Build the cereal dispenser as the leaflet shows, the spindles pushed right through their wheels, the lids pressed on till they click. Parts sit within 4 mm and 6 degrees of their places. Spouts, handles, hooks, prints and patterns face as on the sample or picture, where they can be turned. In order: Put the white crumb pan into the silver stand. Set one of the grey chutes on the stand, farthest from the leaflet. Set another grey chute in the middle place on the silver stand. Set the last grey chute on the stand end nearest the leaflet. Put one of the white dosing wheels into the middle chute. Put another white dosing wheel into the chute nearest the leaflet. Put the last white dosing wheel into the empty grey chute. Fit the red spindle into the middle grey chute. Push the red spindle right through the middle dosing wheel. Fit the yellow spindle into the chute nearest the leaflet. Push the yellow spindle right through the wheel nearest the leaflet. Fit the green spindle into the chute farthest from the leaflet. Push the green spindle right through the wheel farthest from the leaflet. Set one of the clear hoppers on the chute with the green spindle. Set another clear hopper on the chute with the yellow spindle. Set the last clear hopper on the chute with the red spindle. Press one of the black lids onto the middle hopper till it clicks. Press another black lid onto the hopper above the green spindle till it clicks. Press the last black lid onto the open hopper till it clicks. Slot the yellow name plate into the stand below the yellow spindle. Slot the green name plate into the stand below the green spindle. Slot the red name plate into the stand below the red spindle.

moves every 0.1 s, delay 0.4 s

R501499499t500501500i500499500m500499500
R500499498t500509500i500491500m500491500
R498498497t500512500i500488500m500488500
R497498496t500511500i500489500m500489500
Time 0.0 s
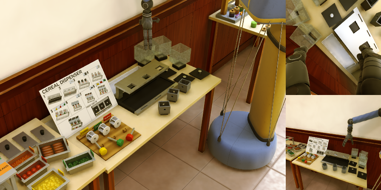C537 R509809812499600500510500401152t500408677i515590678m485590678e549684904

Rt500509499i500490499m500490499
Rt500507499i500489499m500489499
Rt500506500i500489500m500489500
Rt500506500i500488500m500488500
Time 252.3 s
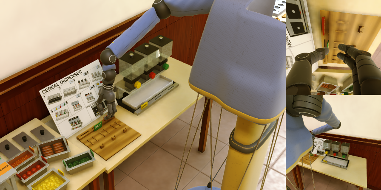C537 R447853669486598488575502434025t500476677i515523678m485523678e531722747

hold
R501499500
hold
hold
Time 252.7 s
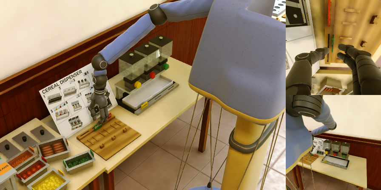C537 R437860666489599487575500434025t500476677i515523678m485523678e525727736

R500508499t500506500i500495500m500495500e498503494
R501517500
R501521500t500506500i500495500m500495500
R500518500500500500500t500506500i500495500m500495500
R500513499t500506500i500495500m500495500
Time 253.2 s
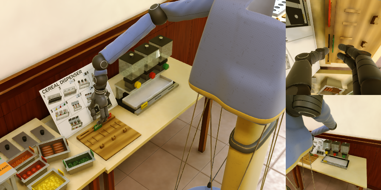C537 R437860667488598487575500434025t500476677i515523678m485523678e525727736

R501507498t500506500i500495500m500495500
Rt500506500i500495500m500495500
Rt500506500i500495500m500495500
Rt500501500i500495500m500494500
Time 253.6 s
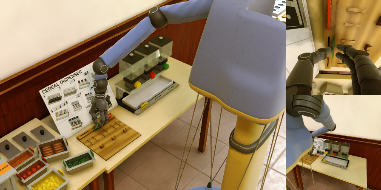C537 R437867667488598487575500434015t500482677i515519678m485518678e525730733

Rt500503499i500498499m500498499
Rt500506497i500496498m500496498
Rt500510495i500495497m500495497
R500499499
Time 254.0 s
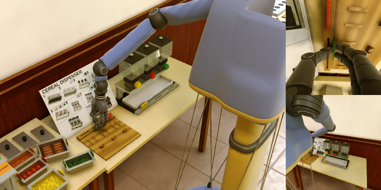C537 R437870667488598487575500434002t500489677i515513679m485513679e525732732

Rt500509496i500493497m500493497
R500497499
R501489499
R503481500
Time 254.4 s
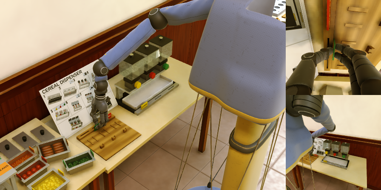C537 R437870667488598487575500434000t500489677i515512678m485512678e525732732

R512475504
R525476509
R539481514
R548488517e527493540
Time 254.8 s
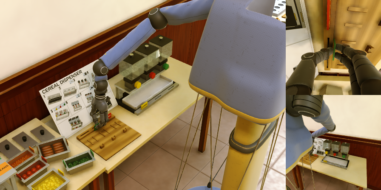C537 R437868667488598487575500434000t500490677i515512678m485512678e525731733

R552495519e530495539
R553498520e532498537
R553500520e535499536
R551500521500500500500e536498535
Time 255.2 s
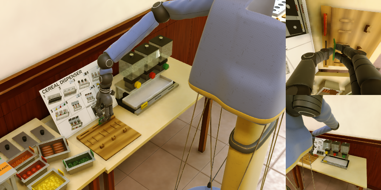C537 R444860670488598487575501434000t500490677i515512678m485512678e531726745

R551499524501500502500
R550499525502499503500
R549499526502499504500
R548499527503499505500e547495532
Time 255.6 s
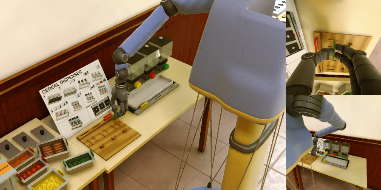C537 R468858679488598487575501434000t500490677i515512678m485512678e545724761

R546499529503500505500e549494531
R546499531503500505500e553494530
R545500532502500505500e557494529
R544499533503500506500e561493527
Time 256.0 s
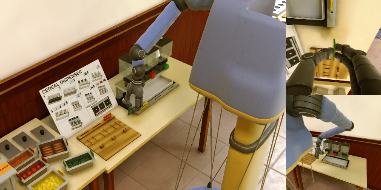C537 R486858689484598489575505434000t500490677i515512678m485512678e562723776

R542499535503499506500e563492524
R541499535503499506500e565492521
R540499537502500506500e567489519
R539499539502500505500
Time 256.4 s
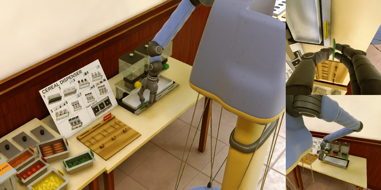C537 R505858702476597493575514435000t500490677i515512678m485512678e584720789

R538499540502500505500
R536499541502500504500
R535499542501500503500e571493503
R533498543e566492500
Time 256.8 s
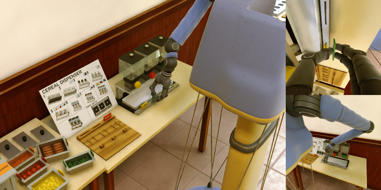C537 R525858720467594497573524436000t500490677i515512678m485512678e610717798

R533499544e557486500
R531499545e546483499
R529499545e540483498
R526500542e534486497
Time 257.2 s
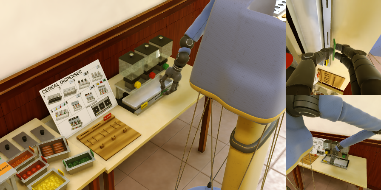C537 R538858736463593500572529437000t500490677i515512678m485512678e638712802

R519503536501500500500e524492497
R510507525e510496499
R499512512
R491515502
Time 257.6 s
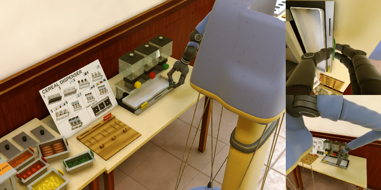C537 R553858757462592499572529437000t500490677i515512678m485512678e658706802

R491511498
R495504497
R500500499
hold
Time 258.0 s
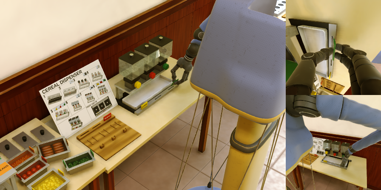C537 R558861769462592499572529437000t500490677i515512678m485512678e663704801

R500499499
hold
hold
hold
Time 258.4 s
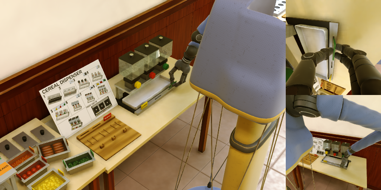C537 R555865769462592500572529437000t500490677i515512678m485512678e660707801

R499499499499499499500
R498501501498498497500
R496502502498497496500
R495502502498497495500
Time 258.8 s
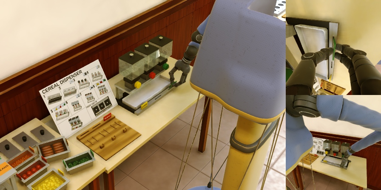C537 R555865769462592500572529437000t500490677i515512678m485512678e660707801

R497501502498498496500
R499501501
R500501499
R501501498
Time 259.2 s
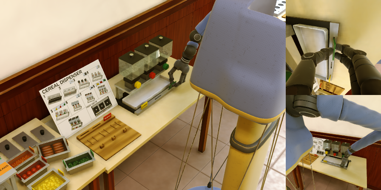C537 R555865769464593497574527438000t500490677i515512678m485512678e657707802

R501500499
R502501499
R501501499
R499501500
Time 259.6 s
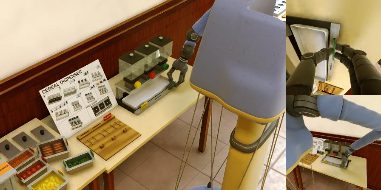C537 R554867770468595494576522439000t500490677i515512678m485512678e653707802

R498501501
R498501501
R497501502
R497502502
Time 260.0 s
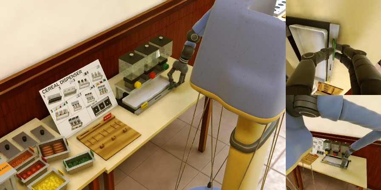C537 R554868770468595495576522439000t500490677i515512678m485512678e653707802

R498501501
hold
hold
R500499500
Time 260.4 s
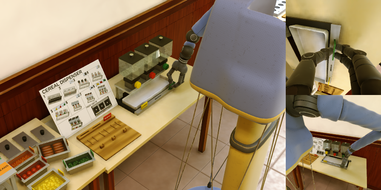C537 R553869771468595494576522439000t500490677i515513678m485511678e652708802

hold
R500498499t500504499i500496499m500497499
R501497499t500501500i500499500m500500501
R501496499t500499500i500502500m500502500
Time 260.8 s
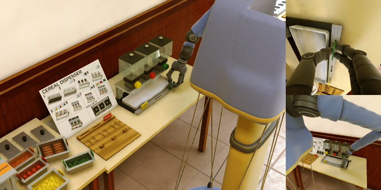C537 R553869771468595494576522439000t500489677i515513678m485511678e652708802

R501495498t500498500i500503500m500503500
R500495498t500496499i500504499m500504499
R500496498t500494499i500504500m500505500
Ri500502500m500503500
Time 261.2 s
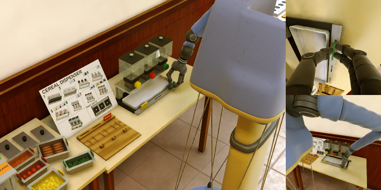C537 R553869771468595494576522439002t500488677i515514678m485511678e652708802

Ri500499500
R500498499i500499500
Ri500499500
hold
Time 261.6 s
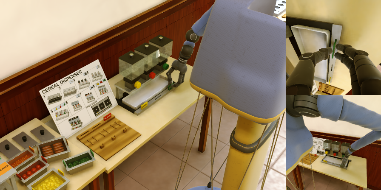C537 R553868771468595495576522439009t500485677i515517678m485515678e653707802

R504493500t500493500i500506500m500507500
R511484503
R518474504t500495500e524482500
R524466502m500502500e532476499
R522465490
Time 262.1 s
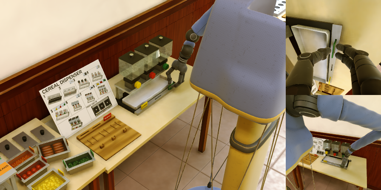C537 R553868771468595495576522439013t500482676i515517678m485517678e653707802

R514469475
R504478460
R496486450
R490493445e479509503
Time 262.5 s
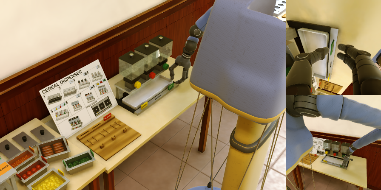C537 R559859773468595495576522439025t500476676i515523678m485523678e662700802

R486497443
R484500446
R483501446
R479501448e457520501
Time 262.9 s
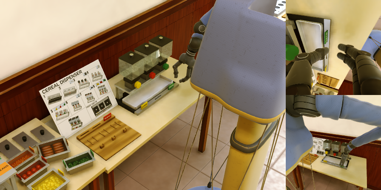C537 R563849759468595495576522439025t500476676i515523678m485523678e667698802

R475501449e449520499
R471502450
R467502453
R463502457500500499500e440520492
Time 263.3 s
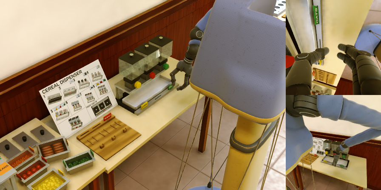C537 R557849739468595495576522439025t500476676i515523678m485523678e653706803

R461502461499500498500e436515489
R456501464499501497500e432513485
R455502468499501497500e435509483
R451502470499501496500
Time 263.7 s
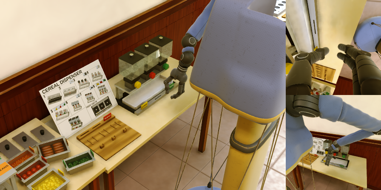C537 R546850718468595495576522439025t500476676i515523678m485523678e630715801

R449502475499501496500
R448501479499502496500
R447501483499502496500
R445501486499502496500e452500477
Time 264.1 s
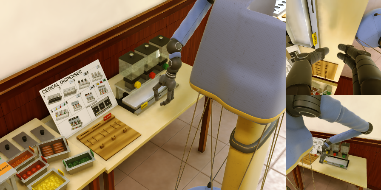C537 R527852701471595493576519438025t500476676i515523678m485523678e601721794

R446502489498501496500e456498477
R444501491498501497500
R445501494499502497500
R444501495499502497500
